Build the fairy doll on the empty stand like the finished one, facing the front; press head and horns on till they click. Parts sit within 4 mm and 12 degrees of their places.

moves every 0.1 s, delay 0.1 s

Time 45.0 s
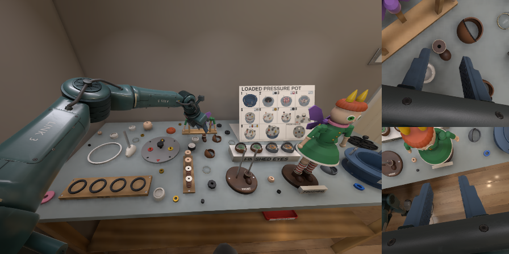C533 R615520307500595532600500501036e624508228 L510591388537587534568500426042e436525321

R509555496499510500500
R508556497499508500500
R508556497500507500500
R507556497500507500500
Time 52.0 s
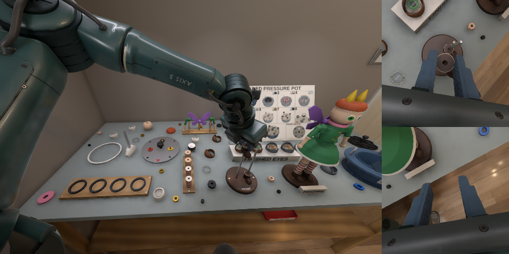C533 R622565304507595530597500477036e630530215 L540567329542587527554500416022e447493307

L500501500
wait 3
L499505500
L499513500
L500525500
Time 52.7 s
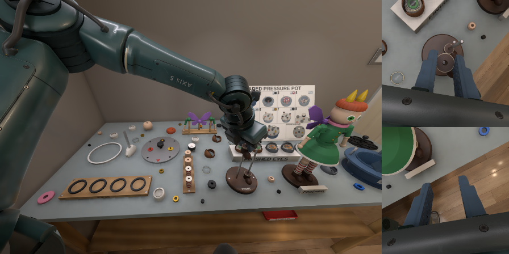C533 R622565304507595530597500477036e630530215 L540568329542587526554500416022e448494307

L500537500
L500543500
L500544500
L500544500
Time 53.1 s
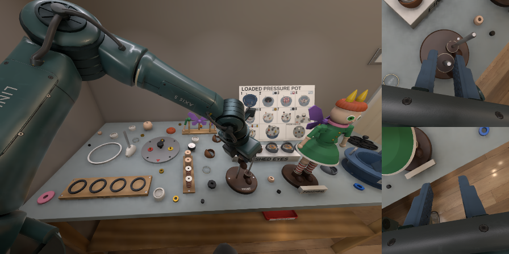C533 R622565304507595530597500477036e630530215 L540582329541587526554500416022e452498310

L500544500
L500536500
L500522500
L500509500
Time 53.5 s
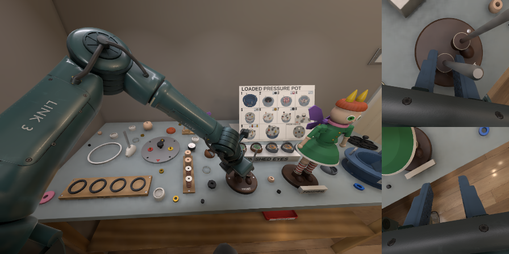C533 R622565304507595530597500477036e630530215 L540599329541587526554500416022e458505313

hold
hold
R500500500500500500505 L499500500499500500514
hold
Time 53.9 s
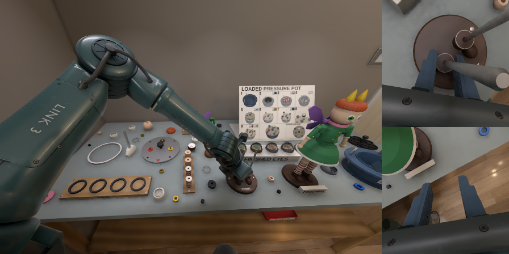C533 R622565304507595530597500477036e630530215 L540602329541587527554500416022e459507313

L500500500500500500500
hold
R498500500 L499499499
R488500502501499500500 L495490497
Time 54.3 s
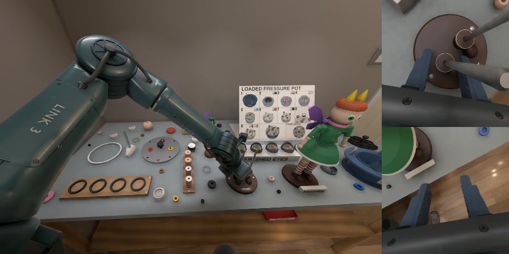C533 R622565304507595530597500477041e630530215 L540602329541587526554500416036e459507313

R474500504501497500500 L490481495
R459500505502495500500 L487473493
R448500507503494499500 L483471493e479478490
R444500508503493499500 L474473499500498500500
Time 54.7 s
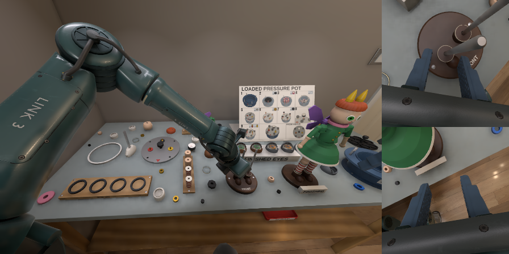C533 R612565306506594532598500481041e630529217 L537595327541587526554500416036e454502312

R443499509502493500500 L464476507500497500500
R442500509502493500500 L455480514500495500500
R442500508503493500500 L450482518501494500500e443500496
R443500508503492500500 L448483520501494499500e437512497
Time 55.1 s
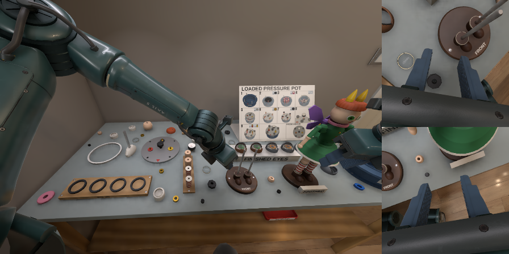C533 R588565309504593536600499491041e628520227 L523584329540587528557500418036e438495308

R443499508503492501500 L448483521500494499500e437517493
R443500508503493501500e479473536 L448484521500493500500e440520489
R443499508503493501500 L449483520501493500500e443520484
R443499508503493500500 L448483520501494500500e449520480
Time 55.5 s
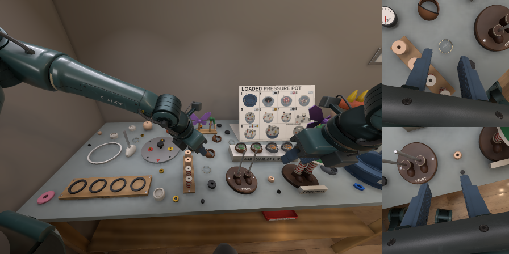C533 R564565312500592540600500501041e621510241 L501577337539586532565500424036e412501305

R442500508502493500500 L448483520501494500500e452524478
R443500508503493501500 L448482520501493500500e457524477
R443500508503493501500 L448483520500493500500e463521475
R443501508503493501500 L448482520501493500500e469517474
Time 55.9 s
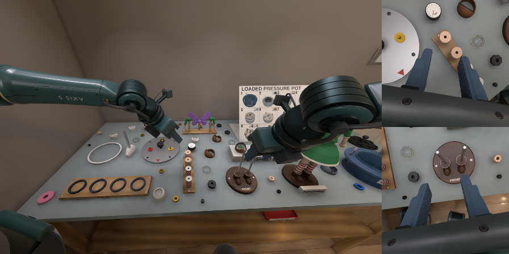C533 R540565315495590543599500512041e608500258 L479570344536586537571500430036e391511296

R443503508503492501500 L449484520501493500500e474517476
R444509508503492501500 L454485518501494500500e479514479
R447516508502493501500 L462488514500495500500
R454526508502495501500 L478492508
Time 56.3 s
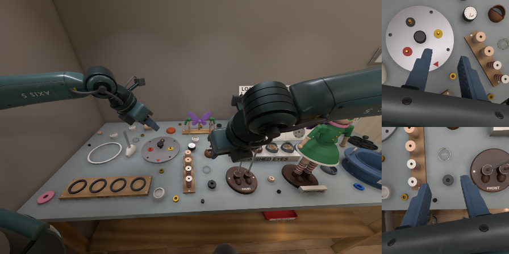C533 R516567319490588546598500522041e590496272 L458563352533585541577500437036e380518286

R461534507502495501500 L492497504
R472537508 L500500501
R481534509501498500500
R490526510
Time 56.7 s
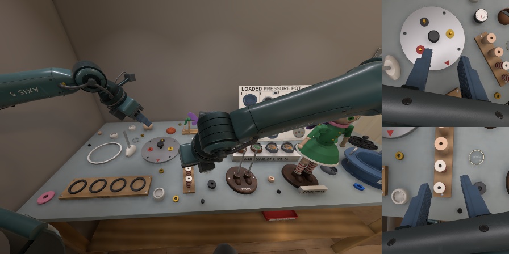C533 R499580322486587547596500529041e574501284 L452561354532585541579500439036e378520283

R496517508
R500509505
hold
hold
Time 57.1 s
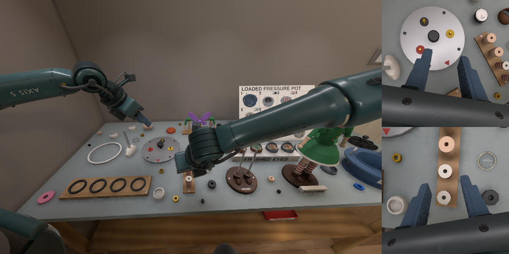C533 R496588325486587548596500530041e570506288 L452561354532585541579500439036e378520284

hold
hold
R498509504
R497518508500499501500e494510506
R496525511e492514508
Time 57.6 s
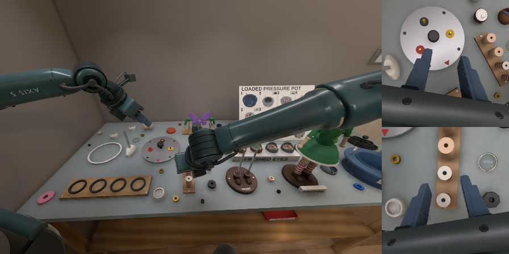C533 R495591326485587548596500530041e570507288 L452561354532585541579500439036e378520284

R496525513
R496522512
R497517509
R499509505
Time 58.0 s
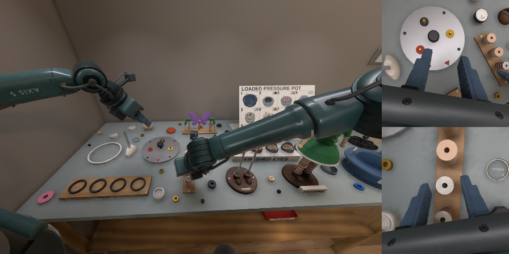C533 R494600331484587548595500530041e567514292 L452561354532585541579500439036e378520284

R500503502
hold
R500500500
R500500500500500500460
hold
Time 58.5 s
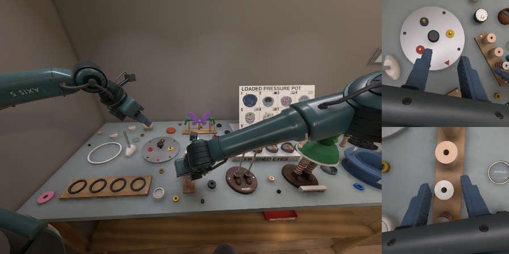C533 R494602332484587548595500531040e566516293 L452561354532585541579500439036e378520284

hold
hold
hold
hold
R500498500
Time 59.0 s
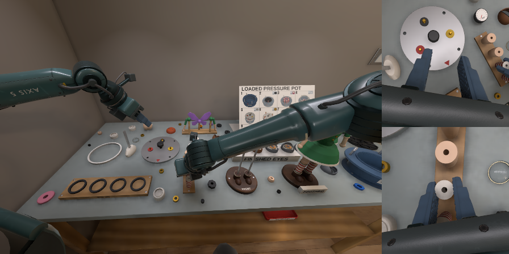C533 R494602332484587548595500531021e566516293 L452561354532585541579500439036e378520284

R500489500
R501478500
R502468500e506479491
R503462499
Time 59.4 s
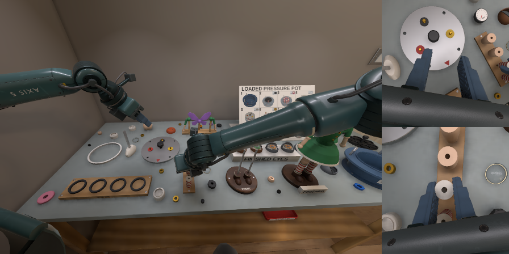C533 R494596332484587548595501531021e567513292 L452561354532585541579500439036e378520284

R504454498
R508449497
R514447496
R521449495e525478477
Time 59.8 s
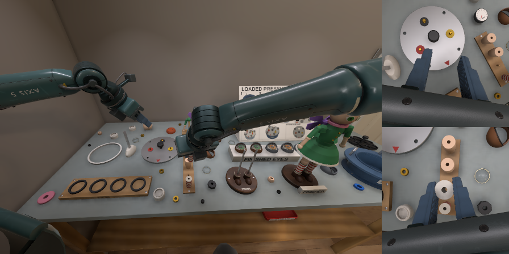C533 R496576331484587548595500530021e572504286 L452562354532585541579500439036e378520284

R531456493e532482474
R540465491e540490472
R549479490e545498471
R553490489500500500500
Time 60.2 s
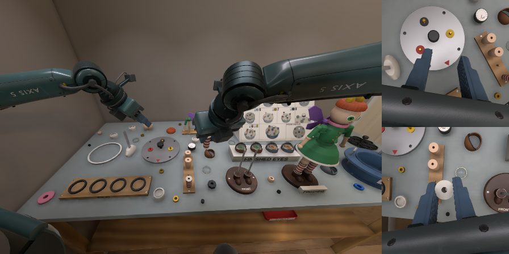C533 R511559328484586548595501530021e586496275 L452562354532585541579500439036e378520284

R555498488
R555500488
R550501489
R542501491e529513469
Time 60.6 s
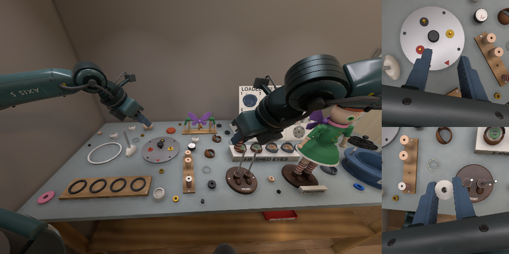C533 R534557323484586548595501530021e606501262 L452562354532585541579500439036e377520284

R525501495
hold
R500500500
hold
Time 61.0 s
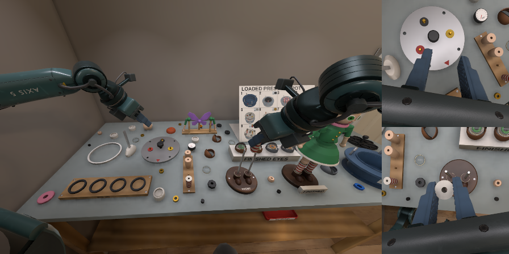C533 R542558321484587548595501530021e614504253 L452561354532585541579500439036e378520284

R499500502
R497503510
R495506518500500499500
R494510518
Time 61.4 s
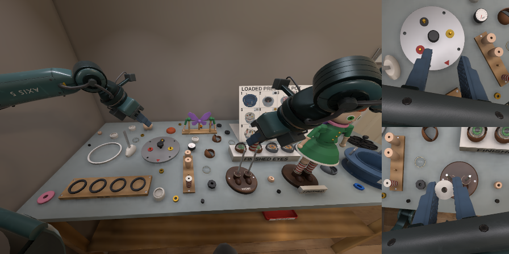C533 R541558324485587547595500530021e613504255 L452561354532585541579500439036e378520284

R495512514
R497509508
hold
R500500500500501500500
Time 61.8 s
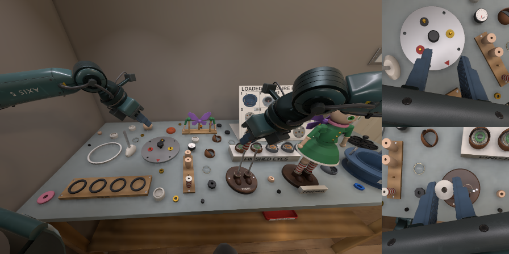C533 R540562329485587548595500530021e610505260 L452561354532585541579500439036e378520284

hold
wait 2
R500501499
R500502499
R500503499500499501500
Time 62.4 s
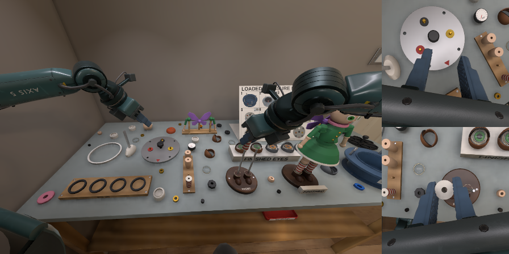C533 R540562329486587548596500530021e610505260 L452561354532585541579500439036e378520284

R500505500
R500505500500500500500
R500505500
R500504500
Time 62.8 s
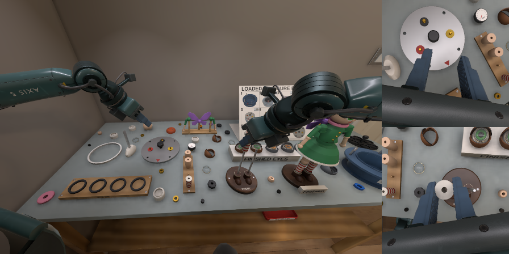C533 R540564328485587548595500530021e610506260 L452561354532585541579500439036e377520284

R500504500
hold
hold
hold
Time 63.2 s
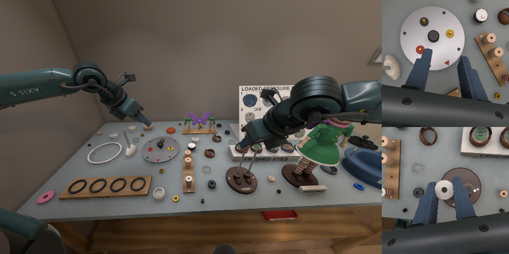C533 R540565328485587548595500530021e610506261 L452561354532585541579500439036e378520284

R500506500
R500518500
R500531500
R500539501
R500544500
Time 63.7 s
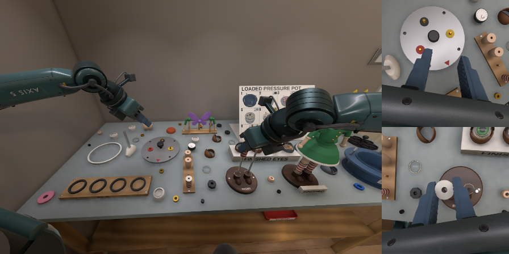C533 R540572328485587548595500530021e611509263 L452561354532585541579500439036e378520284

R500545500
R500538500
R500526500
R500513500
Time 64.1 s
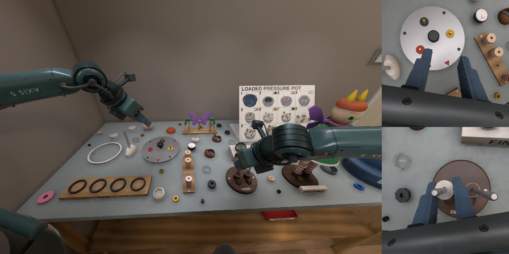C533 R540590328485587547595500530021e611518268 L452561354532585541579500439036e378520284

R500505500
R500501500499500500500
hold
hold
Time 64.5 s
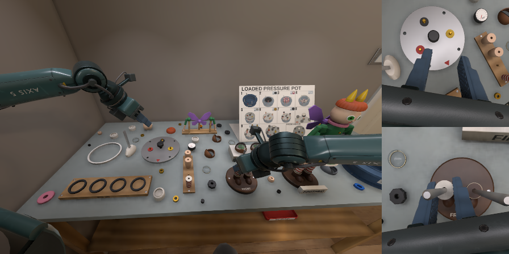C533 R540594328485587547595500530021e611520269 L452561354532585541579500439036e378520284

hold
R500500500500500500514
hold
hold
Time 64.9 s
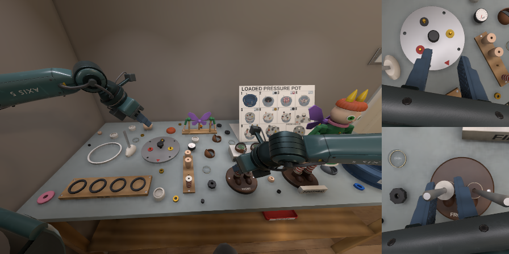C533 R540594328485587547595500530028e611520269 L452561354532585541579500439036e378520284

hold
R501497498
R502491495
R504484491
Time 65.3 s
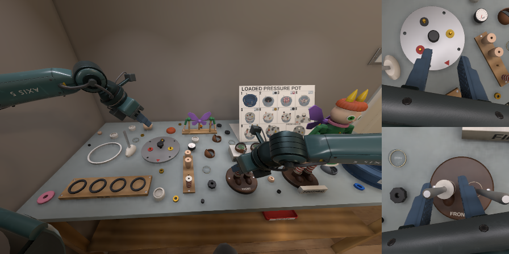C533 R540593328485587547595500530035e611520268 L452561354532585541579500439036e378520284

R504477487e506486485
R499474485500498500500
R489476484500494500500
R476484486500490500500
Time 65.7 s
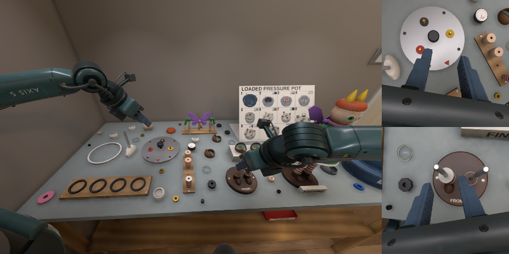C533 R540583322484587547595500532035e613515263 L452561354532585541579500439036e378520284

R463494488500485500500
R453500490500482500500e478494523
R450502490500482500500e474494526
R451501490500482500500e473496526
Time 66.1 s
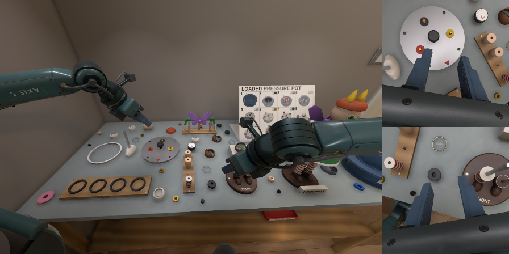C533 R524581317474587542585500552035e608512268 L452561354532585541579500439036e378520284

R451502490500482501500e472499525
R456506493500484501500
R464512498500488500500
R475515502500493500500
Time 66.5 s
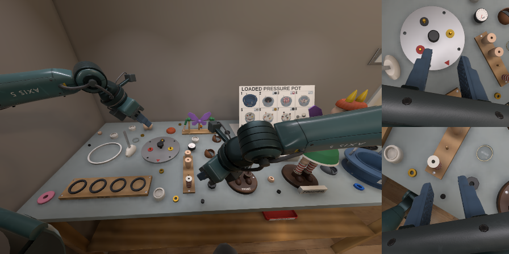C533 R505583314465587535571501571035e596511278 L452562354532585541579500439036e378520284

R486514504
R494510503500499501500
R498505502
hold
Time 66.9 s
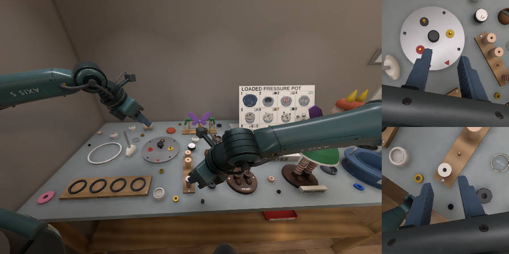C533 R499588315463587533567501574035e590515284 L452562354532585541579500439036e378520284

hold
hold
R497509503501500499506
R493519507
R490525510501501500500
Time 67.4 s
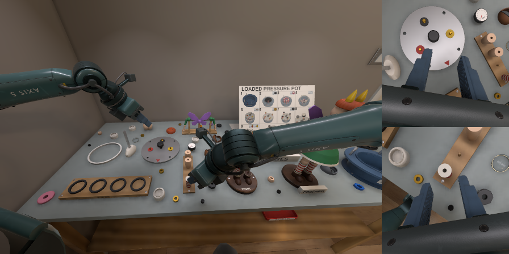C533 R499589316463587533567500574040e589516285 L452561354532585541579500439036e377520284

R490525510e484515512
R491523508e485513510
R492518507
R496510504
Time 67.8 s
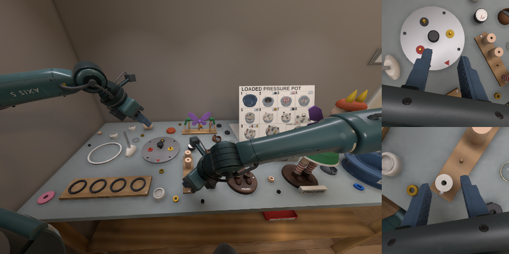C533 R495599319463586534568500574041e583522289 L452562354532585541579500439036e378520284

R499503502
hold
hold
R500500500500500500460
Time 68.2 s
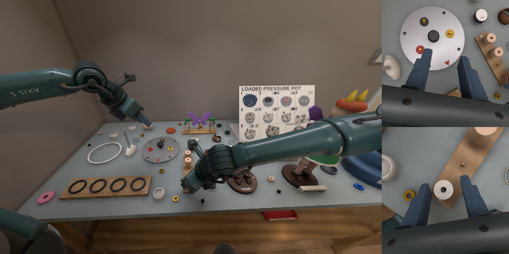C533 R494602320463586534568500574041e582524290 L452561354532585541579500439036e378520284

hold
hold
hold
hold
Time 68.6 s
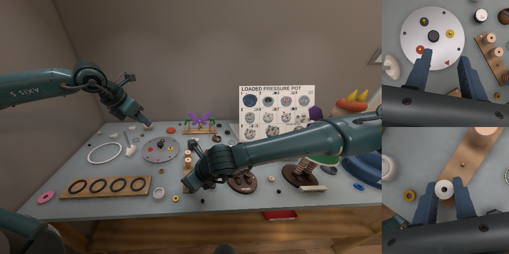C533 R494602320463586535568500574021e582524290 L452561354532585541579500439036e378520284

hold
R500498500
R500490500
R501479500
R502469500
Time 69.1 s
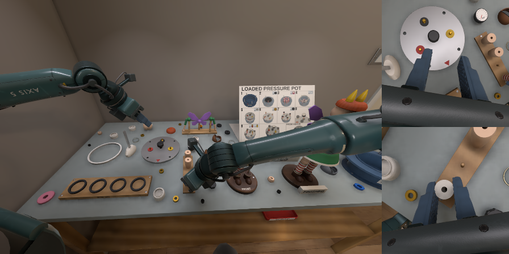C533 R494599320463586535568500573021e582523290 L452562354532585541579500439036e378520284

R502463500
R505455500e509473486
R509450500
R515447500
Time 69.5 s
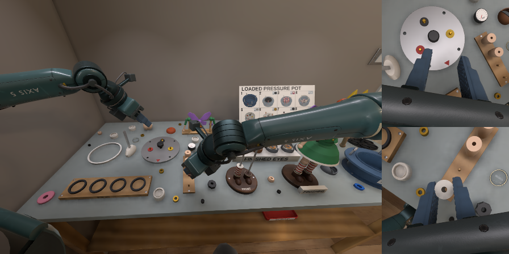C533 R496582321463586535568499573021e585514286 L452562354532585541579500439036e378520284

R522450500
R532456501
R542465501
R549477502e537503469
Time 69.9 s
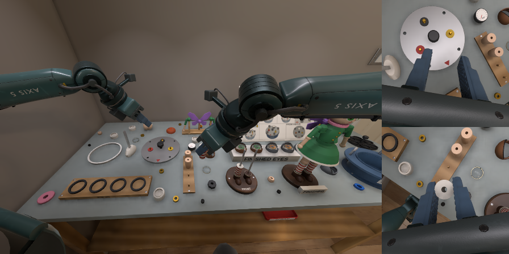C533 R506562321463586535568500573021e595507277 L452562354532585541579500439036e378520284

R554487502e537509468
R556494503e536515468
R557498503e533517467
R557501503
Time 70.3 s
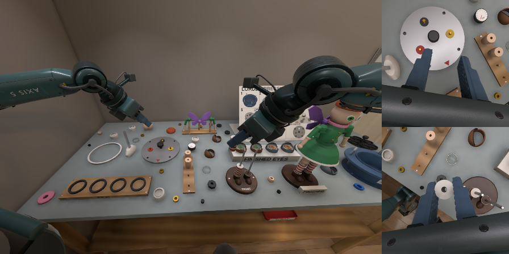C533 R529557322463586535568500573021e611511263 L452561354532585541579500439036e377520284

R556501502
R550500502
R540500502
R523500501
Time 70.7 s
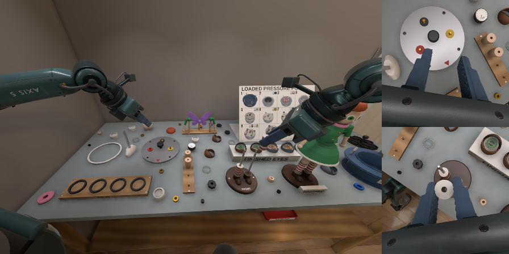C533 R551557323463586534568500573021e622519250 L452561354532585541579500439036e377520284

hold
hold
hold
hold
